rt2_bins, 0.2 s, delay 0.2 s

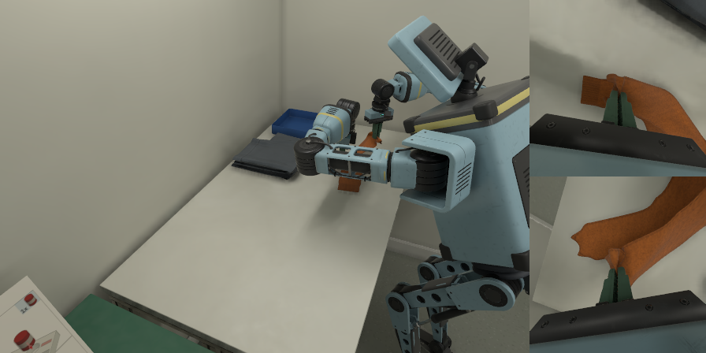R 507 -171 95, -1 0 -100, 36 93 -1, 4. L 480 88 92, 1 1 -100, 57 -82 0, 3. Base. Camera -305 1108 839, 65 -52 -55, -64 -77 -2

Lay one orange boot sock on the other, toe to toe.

0 123 127 121 128 128 128 253 123 126 121 128 128 128 255 128 128 128
